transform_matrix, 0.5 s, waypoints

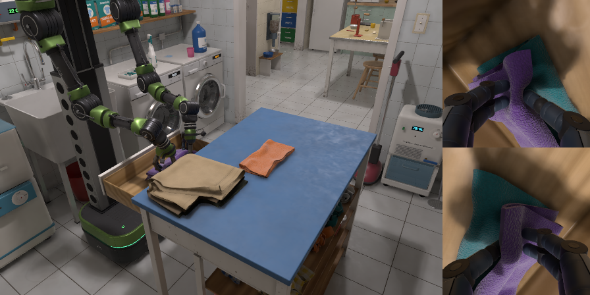R 533 -84 793, -28 1 -96, -78 -59 22, 14, tips 0 -16 144, 12 15 146, -12 15 146. L 533 85 793, -27 0 -96, 78 -59 -22, 15, tips 0 16 144, 12 -16 146, -12 -15 146. Base. Camera 1495 -949 1638, -50 70 -51, 82 57 -3
right matrix: 0.565 -0.776 -0.280 0.533 -0.807 -0.590 0.008 -0.084 -0.172 0.221 -0.960 0.793; gripper: 0.014; thumb: 0.000 -0.016 0.144; index: 0.012 0.015 0.146; middle: -0.012 0.015 0.146
left matrix: 0.566 0.779 -0.272 0.533 0.809 -0.588 -0.002 0.085 -0.162 -0.219 -0.962 0.793; gripper: 0.015; thumb: 0.000 0.016 0.144; index: 0.012 -0.016 0.146; middle: -0.012 -0.015 0.146
base: 0.000 0.000 0.000

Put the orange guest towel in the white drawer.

right matrix: 0.587 -0.805 -0.087 0.553 -0.807 -0.590 0.009 -0.089 -0.058 0.065 -0.996 0.795; gripper: 0.036; thumb: 0.000 -0.028 0.146; index: 0.012 0.027 0.147; middle: -0.012 0.026 0.147
left matrix: 0.586 0.806 -0.078 0.553 0.809 -0.588 -0.003 0.089 -0.048 -0.062 -0.997 0.796; gripper: 0.036; thumb: 0.000 0.027 0.146; index: 0.012 -0.026 0.147; middle: -0.012 -0.026 0.147
